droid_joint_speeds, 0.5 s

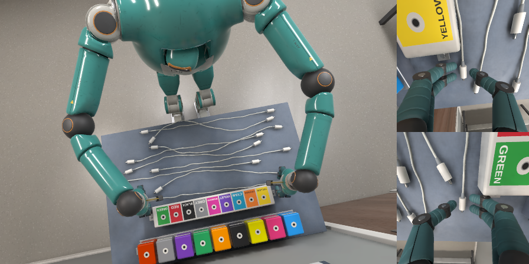R joints 76 46 -45 68 66 -96 30, 594 -254 30, -3 -3 -100, 100 4 -3, 23, tips 0 -20 146, 12 20 147, -12 20 147. L joints 89 48 -70 56 85 -83 17, 624 273 31, -3 3 -100, -98 18 3, 23, tips 0 21 145, 12 -19 146, -12 -19 146. Torso joints 437. Base. Camera 618 -48 992, -26 5 -97, 18 98 0

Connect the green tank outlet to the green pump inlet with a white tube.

[-0.02, -0.03, -0.01, -0.04, -0.02, 0.05, -0.02, 0.81, 0.000, 0.000, 0.000, 0.000, 0.000, 0.000, 0.000, 0.000, 0.000, -0.03, -0.05, -0.01, -0.06, -0.03, 0.03, -0.02, 0.82, 0.000, 0.000, 0.000, 0.000, 0.000, 0.000, 0.000, 0.000, 0.000, 0.000, 0.000, 0.000, 0.000]
